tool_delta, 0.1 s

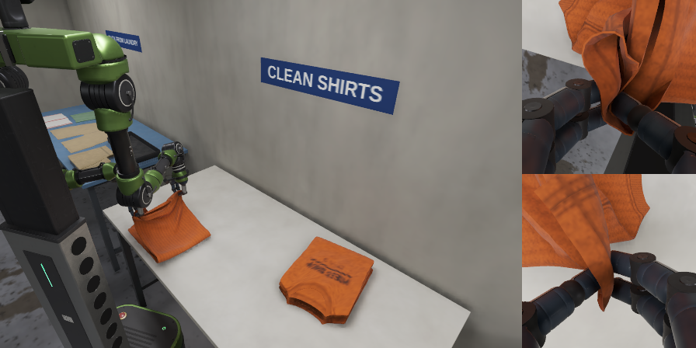R -418 850 1310, -25 94 23, -70 -34 63, 0, tips 0 -12 144, 12 6 146, -12 5 147. L -571 850 1139, -25 94 22, 70 34 -63, 0, tips 0 8 145, 12 -3 146, -12 -4 146. Base. Camera 1017, 0 50 87, 100 1 0

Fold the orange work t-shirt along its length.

R500500500500500500499t500524487i500480489m500478488 L500500500t500474484i500519489m500520489 B500500500
